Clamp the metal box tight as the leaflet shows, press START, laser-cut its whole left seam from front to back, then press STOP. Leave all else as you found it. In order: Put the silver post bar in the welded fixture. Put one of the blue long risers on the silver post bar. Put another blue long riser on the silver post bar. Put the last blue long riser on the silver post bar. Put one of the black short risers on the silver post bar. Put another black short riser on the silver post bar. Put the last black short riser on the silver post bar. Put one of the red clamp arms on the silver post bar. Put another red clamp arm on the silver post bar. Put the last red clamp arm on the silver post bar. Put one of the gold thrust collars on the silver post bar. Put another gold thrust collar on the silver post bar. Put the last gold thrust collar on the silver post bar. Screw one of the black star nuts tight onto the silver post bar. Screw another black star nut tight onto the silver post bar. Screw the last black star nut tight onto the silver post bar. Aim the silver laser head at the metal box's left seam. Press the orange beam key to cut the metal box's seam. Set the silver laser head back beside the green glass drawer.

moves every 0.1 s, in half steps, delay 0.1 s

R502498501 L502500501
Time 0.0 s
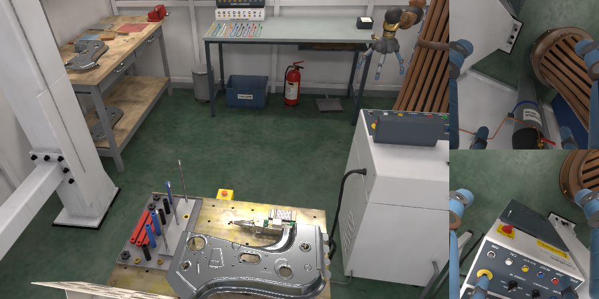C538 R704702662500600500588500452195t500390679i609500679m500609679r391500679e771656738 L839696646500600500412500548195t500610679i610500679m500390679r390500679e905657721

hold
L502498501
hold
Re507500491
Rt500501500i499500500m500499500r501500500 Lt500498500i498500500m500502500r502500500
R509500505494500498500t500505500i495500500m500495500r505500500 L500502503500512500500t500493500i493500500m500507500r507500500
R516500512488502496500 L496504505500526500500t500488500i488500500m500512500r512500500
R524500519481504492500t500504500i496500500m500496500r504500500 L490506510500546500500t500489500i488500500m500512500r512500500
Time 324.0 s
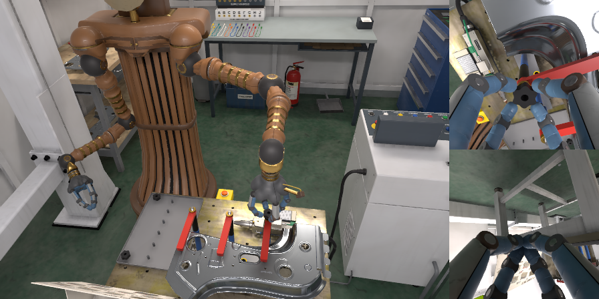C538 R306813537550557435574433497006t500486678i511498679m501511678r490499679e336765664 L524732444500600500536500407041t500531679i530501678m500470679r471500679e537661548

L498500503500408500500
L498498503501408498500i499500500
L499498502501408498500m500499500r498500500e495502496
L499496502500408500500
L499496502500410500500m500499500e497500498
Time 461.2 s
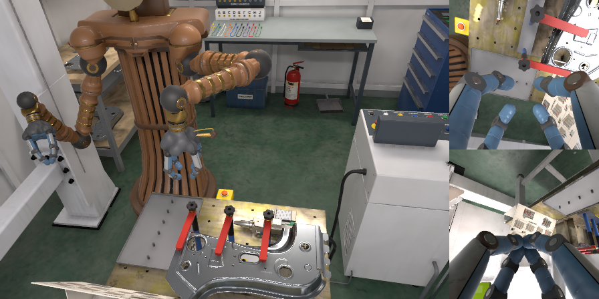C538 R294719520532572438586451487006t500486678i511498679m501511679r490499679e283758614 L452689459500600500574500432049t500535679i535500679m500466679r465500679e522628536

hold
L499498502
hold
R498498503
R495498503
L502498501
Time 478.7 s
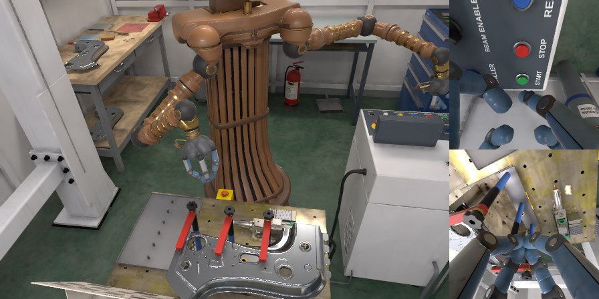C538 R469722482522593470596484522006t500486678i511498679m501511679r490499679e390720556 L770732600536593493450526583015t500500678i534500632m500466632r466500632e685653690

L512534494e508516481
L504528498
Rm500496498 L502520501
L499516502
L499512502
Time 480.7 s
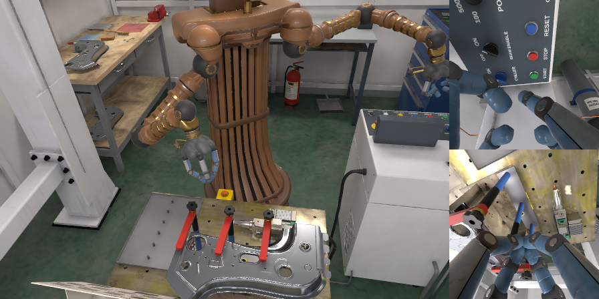C538 R469722482522593470596484522006t500486678i511498679m501511679r490499679e390720557 L749706596529595491464519591014t500500679i534500632m500466632r466500632e681636696

L454464500509532515500
L454464500509532515500e500480490
L454464500510534516500e501478486
L454464497510534516500e504484482
Rm499496498 L454466497510532516500e505488481
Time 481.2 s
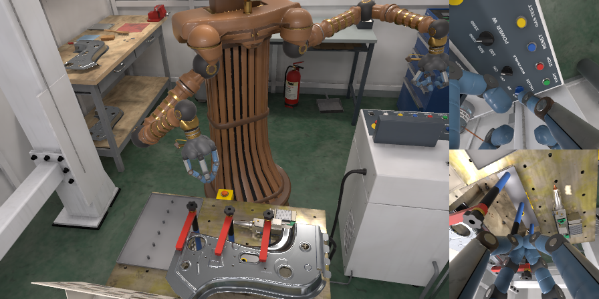C538 R469722482522593470596484522006t500486678i511498679m501511679r490499679e390720557 L736697596514599494493507599014t500500679i534500632m500466632r466500632e681631695

L456466498510532516500e505482478
L460468499509530515500
L463470499507526513500
L473480499505520509500
L484488500503512505500
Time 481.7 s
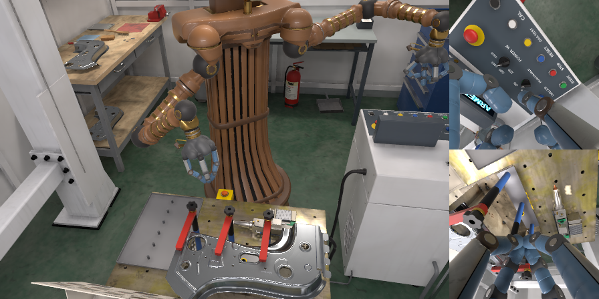C538 R469722482522593470596484522006t500486678i511498679m501511679r490499679e390720557 L726690596502600499518501598014t500500679i534500632m500466632r466500632e681628691

L492494501
hold
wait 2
Lt500506503i501500505m500499505r499500505
Lt500533511i512500525m500488525r489500525
Lt500572511i540500544m500460544r460500544
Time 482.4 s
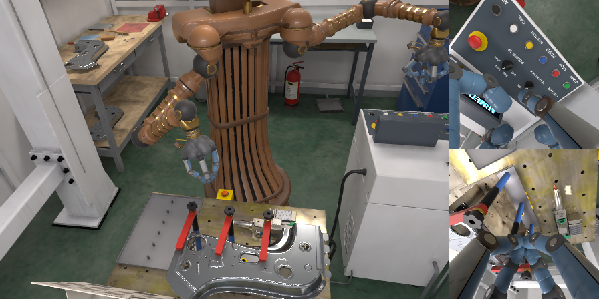C538 R469722482522593470596484522006t500486678i511498679m501511679r490499679e390720557 L725689596500600500520500598025t500508683i536500640m500464640r464500639e681628691

Lt500586502i560500541m500440541r440500541
Lt500578490i558500523m500441523r441500523
Li536500505m500464505
Li521500498m500480498r479500498
Li510500498
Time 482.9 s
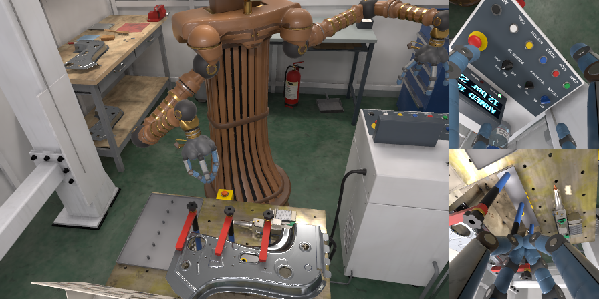C538 R469722482522593470596484522006t500486678i511498679m501511679r490499679e390720557 L725689596500600500520500598192t500608680i604500680m500396680r396500680e681628690

Lt500503499m500494499
hold
Lt500501499
Lt500499500
hold
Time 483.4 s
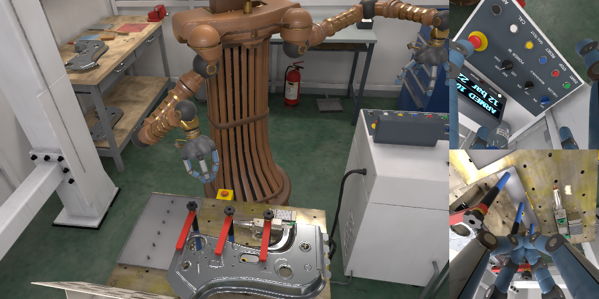C538 R469722482522593470596484522006t500486678i511498679m501511679r490499679e390720557 L725689596500600500520500598195t500610679i609500679m500390679r390500679e681628691

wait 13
Rm500496498
hold
hold
L479496488500506500500t500497500i497500500m500504500r504500500
L454494474500510500500t500491500i491500500m500509500r510500500e503492487
L431492458500516500500t500488500i488500500m500512500r513500500e503486480
L414490444500520500500t500490500i489500500m500511500r512500500e507488472
L400488436500522500500t500492500i489500500m500511500r512500500e511490460
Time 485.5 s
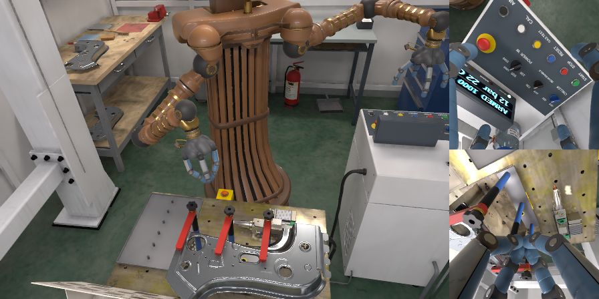C538 R469722482522593470596484522006t500486678i511498679m501511679r490499679e390720556 L714688588500600500529500596179t500599679i599500679m500401679r402500679e682626687

L393490433500524500500t500495500i490500500m500510500r505500500e513490452
L391490431502524501500t500495500i496500500m500504500r505500500e513486442
L389492430500526503500t500494500i496500500m500504500r503500500e514488434
L389494430499526502500t500501500i495500500m500505500r507500500e513492429
L389498430499526502500t500494501i482500501m500518501r519500501e514496422
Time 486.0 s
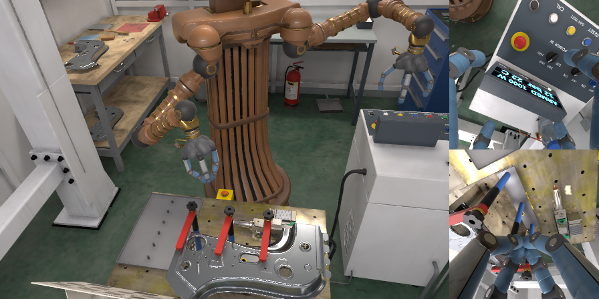C538 R469722482522593470596484522006t500486678i511498679m501511679r490499679e390720556 L685686569501600500550499586159t500590679i589500679m500411679r411500679e685622671

L389504430499524502500t500499500i499500500m500501500r501500500e511496415
L391510431500526503500t500494500i495500500m500505500r504500501e509498408
L390514433500530503500t500500499i509500499m500491499r491500499e507504404
L390518433499532502500e504510398
L391522434499534502500e499514395
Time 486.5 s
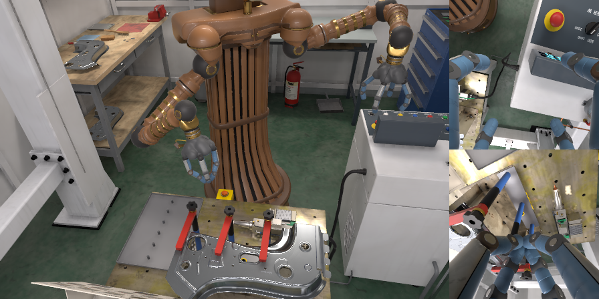C538 R469722482522593470596484522006t500486678i511498679m501511679r490499679e390720556 L654689550501600501571499570150t500587679i583500679m500417679r417500679e687621645

L392528437499534502500e493516390
R499498502 L393532438499534502500e489520389
L393534438499534502500e483524387
Rm499496498 L396538438499534502500e474526385
L396540438497534500500e469528388
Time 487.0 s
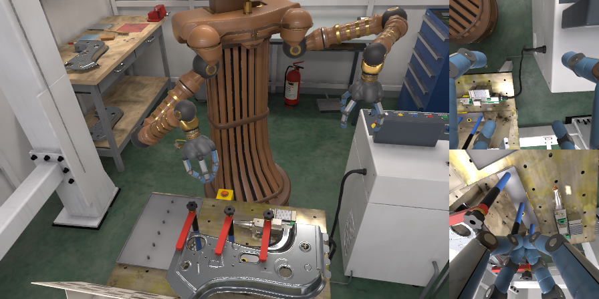C538 R468722482522593470596484522006t500486678i511498679m501511679r490499679e390720556 L625698531500600501590499544155t500588679i587500679m500413679r413500678e682626614

L395540440497534500500e460530386
L395540440499534502500e451530387
L395542440499534502500e445532392
L398544439497534500500e441534400
L399548443496536502500e435542402
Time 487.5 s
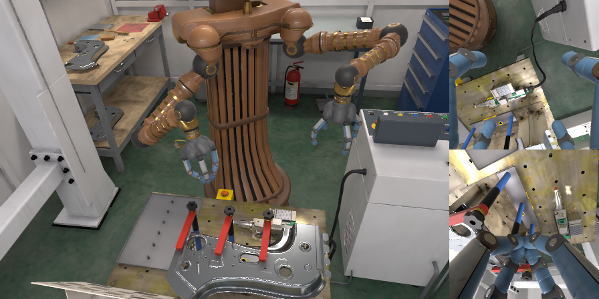C538 R468722482522593470596484522006t500486678i511498679m501511679r490499679e390720556 L595710514500600501599499512155t500588679i587500679m500413679r413500678e668633583

L403556446497536500500e434542412
L409564451497534500500e432550418
L415570456499530502500e436554429
L426574464498516503500e439548442
L436576472496504502500
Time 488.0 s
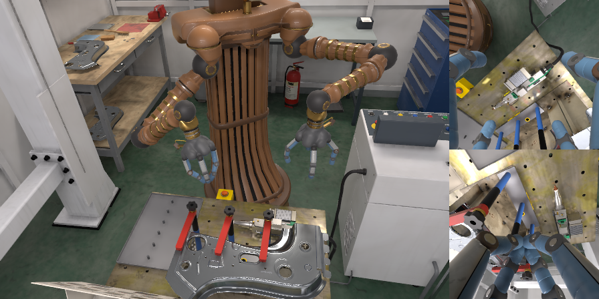C538 R468722482522593470596484522006t500486678i511498679m501511679r490499679e390720557 L569727500500600502598500481155t500588679i587500679m500413679r413500678e649646562

L445578477
L448580479497500500500e452552464
L451586484e450550466
L456588488e453556473
L463586489e456558478
